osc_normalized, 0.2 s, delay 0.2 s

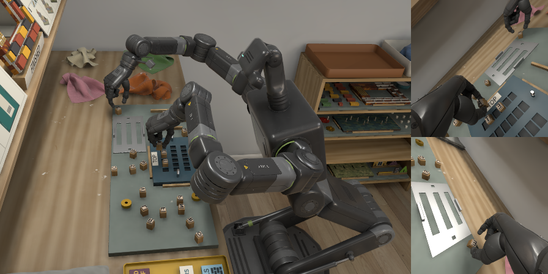R 613 -303 70, 0 0 -100, 84 54 0, 19, tips 15 23 125, 15 71 125, 6 43 74, -10 40 66, -21 39 59. L 489 4 100, 0 0 -100, -97 25 0, 6, tips 15 -31 124, 16 -59 126, 7 -45 63, -10 -42 56, -22 -41 51. Base. Camera 592 1049 894, -19 -79 -58, -98 18 8

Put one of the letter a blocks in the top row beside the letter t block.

[0.000, 0.002, 0.001, -0.008, 0.004, -0.002, 0.60, 0.000, 0.000, 0.000, 0.000, 0.000, 0.000, 0.000, 0.000, 0.000, 0.000, 0.000, 0.000, 0.000, 0.000, 0.000, -0.011, -0.002, -0.110, -0.004, 0.005, 0.042, 1.00, 0.000, 0.000, 0.000, 0.000, 0.000, 0.000, 0.000, 0.000, 0.000, 0.000, 0.000, 0.000, 0.000, 0.000, 0.000, 0.000, 0.000, 0.000]
